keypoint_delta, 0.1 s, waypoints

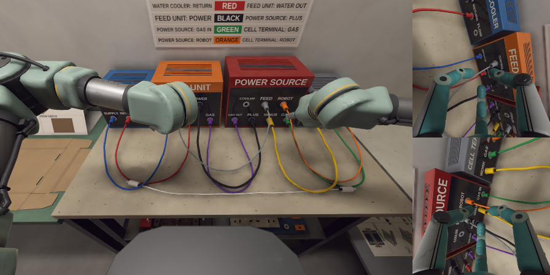R 311 330 441, 28 63 73, -28 78 -56, 33, tips 0 -24 147, 21 12 147, -22 12 147. L -122 321 421, -25 63 74, -25 -78 57, 33, tips 0 25 146, 21 -12 146, -22 -12 147. Base. Head 0 45. Camera 529, 0 71 71, 100 0 0

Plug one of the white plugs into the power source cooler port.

R508512479539513471529503481i500500500m500500500 L517495464458505478476509478t500501501i501499500m500500500 B500499500 E500499
